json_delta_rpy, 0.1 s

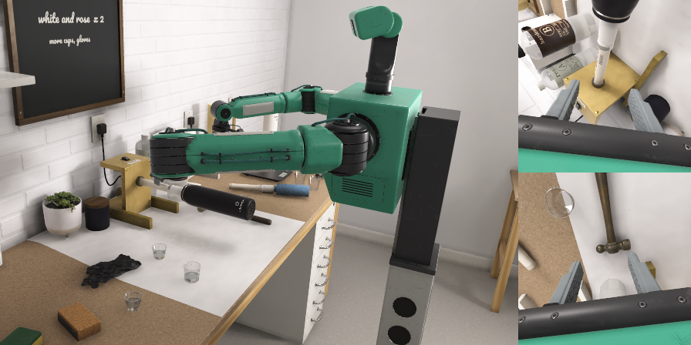R 650 -235 196, 0 -1 -100, 3 100 -1, 60. L 719 51 231, 48 -60 -64, 4 75 -66, 65. Base. Camera -155 1353 796, 35 -88 -33, -92 -39 7

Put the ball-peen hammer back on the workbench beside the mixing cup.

{"right": {"position": {"x": -10.5, "y": -7.1, "z": 9.1}}, "left": {"position": {"x": -3.3, "y": 3.3, "z": 3.4}}}
